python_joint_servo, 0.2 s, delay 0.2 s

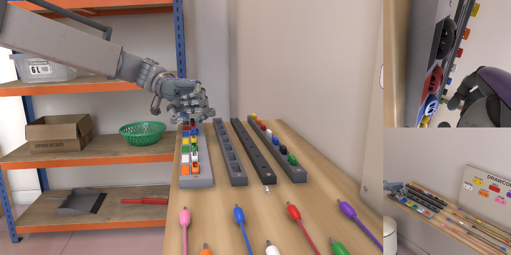R joints -52 68 219 -73 -83 35, 598 365 45, 21 -90 -39, 97 23 0, 5, tips 18 31 104, 18 65 105, 7 36 86, -9 31 78, -18 32 70. Torso joints 697. Base. Camera 740 -242 212, -22 94 -28, 98 21 -5
arm.servo_j([-0.909, 1.192, 0.219, -1.277, -1.450, 0.606])
arm.gripper.move(0.005)
arm.move_thumb(0.018, 0.031, 0.104)
arm.move_index(0.018, 0.065, 0.105)
arm.move_middle(0.007, 0.036, 0.086)
arm.move_ring(-0.009, 0.031, 0.078)
arm.move_little(-0.018, 0.032, 0.070)
torso.move(0.697)
base.move(0.000, 0.000, 0.000)

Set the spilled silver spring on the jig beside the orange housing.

arm.servo_j([-0.836, 1.227, 0.189, -1.199, -1.328, 0.626])
arm.gripper.move(0.004)
arm.move_ring(-0.009, 0.031, 0.077)
arm.move_little(-0.018, 0.033, 0.070)
